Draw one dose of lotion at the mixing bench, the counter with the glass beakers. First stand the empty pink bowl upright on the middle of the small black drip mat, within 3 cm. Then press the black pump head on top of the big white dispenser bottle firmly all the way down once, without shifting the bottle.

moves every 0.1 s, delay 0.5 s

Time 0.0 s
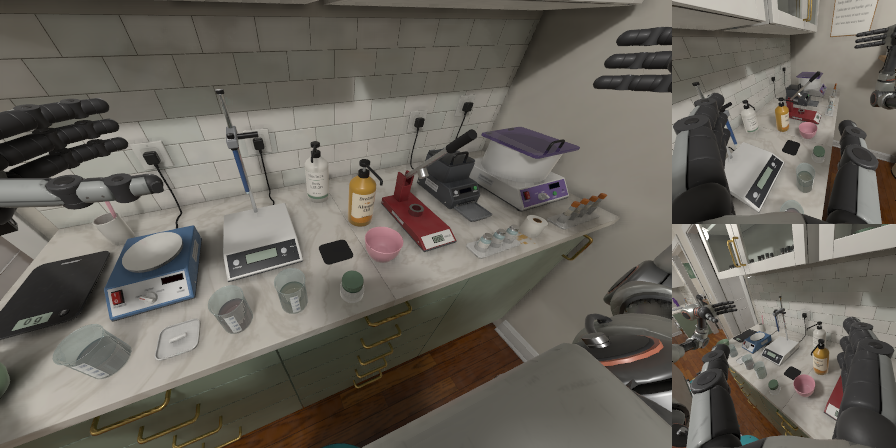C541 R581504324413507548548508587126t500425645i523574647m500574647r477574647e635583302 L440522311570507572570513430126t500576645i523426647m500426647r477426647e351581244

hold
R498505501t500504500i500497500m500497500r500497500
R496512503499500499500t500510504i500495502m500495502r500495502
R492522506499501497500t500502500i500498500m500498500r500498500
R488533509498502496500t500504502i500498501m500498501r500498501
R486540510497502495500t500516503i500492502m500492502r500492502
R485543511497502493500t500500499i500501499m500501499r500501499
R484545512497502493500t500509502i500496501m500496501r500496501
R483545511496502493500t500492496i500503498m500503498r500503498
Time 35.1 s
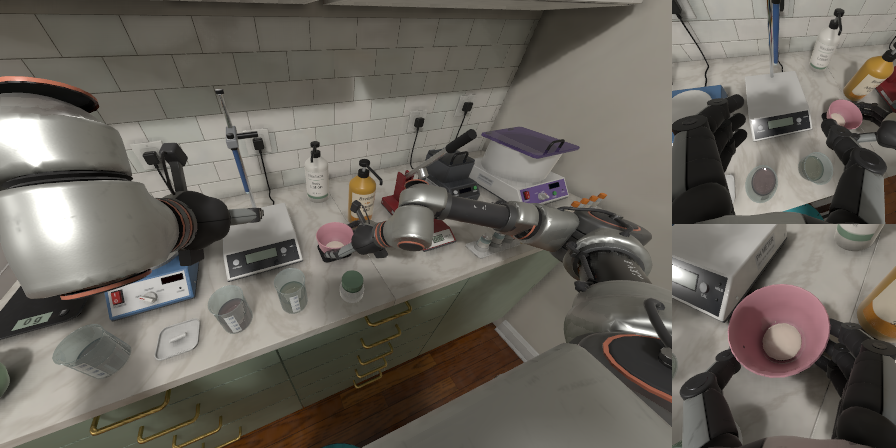C541 R503611362443567548565500576086t500444645i523552646m500548647r477543647e619573326 L449560330494557582600500508090t500554645i523447647m500447647r477447647e370532279

Rt500497500i500502500m500503500r500504500
Rt500494500i500507500m500508500r500511500
Ri500507500m500510500r500514500
Rt500497500i500504501
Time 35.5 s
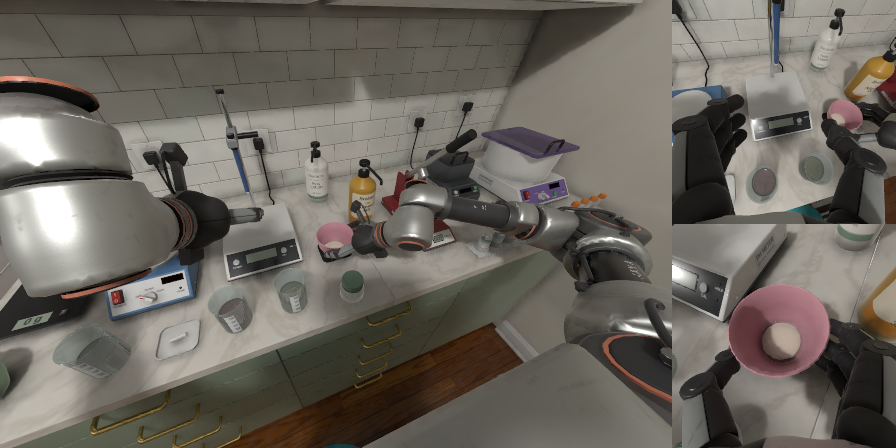C541 R503611362443567548565500576088t500443645i523553646m500549647r477543647e619573326 L449560330494557582600500508090t500554645i523447647m500447647r477447647e370532279

hold
hold
Ri500499500
R502498499t500501500r500501500
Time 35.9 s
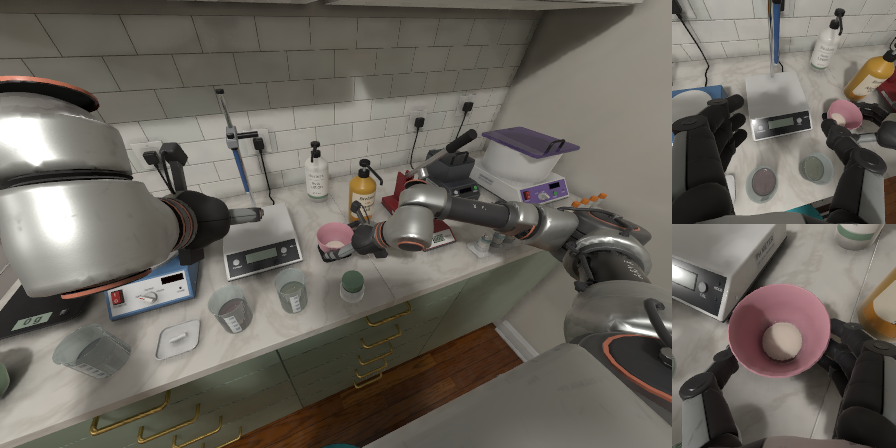C541 R503612362443567548565500576095t500440645i523557646m500553647r477549647e619573326 L449560330494557582600500508090t500554645i523447647m500447647r477447647e370532279

R507492495t500501500
R513483489
R517471484
R519461483501500501500
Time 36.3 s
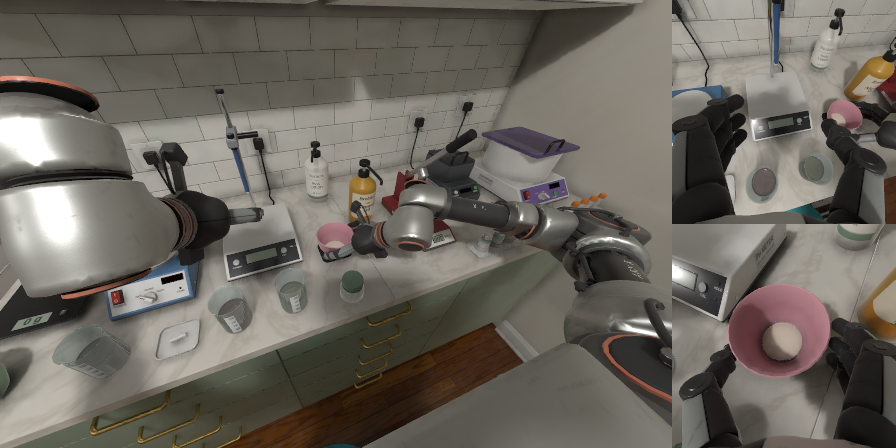C541 R503612362443567548565500576105t500438645i523561647m500560647r477559647e619573326 L449560330494557582600500508090t500554645i523447647m500447647r477447647e370532279

R516454485502500502500
R514450487502499503500
R514449488502499504500
R516451488503500504500
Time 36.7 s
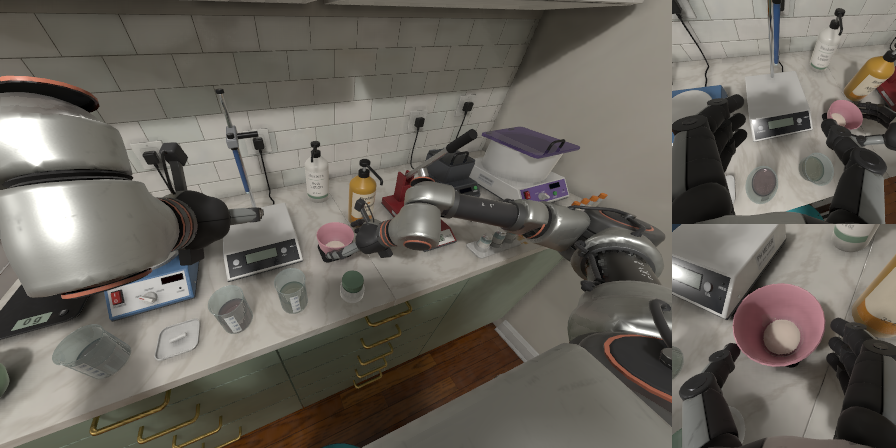C541 R507606359444567549565500576105t500438645i523560647m500560647r477560647e624568322 L449560330494557582600500508090t500554645i523447647m500447647r477447647e370532278

R516453487503500504500
R515458488502500503500
R511469491502500502500
R506481495
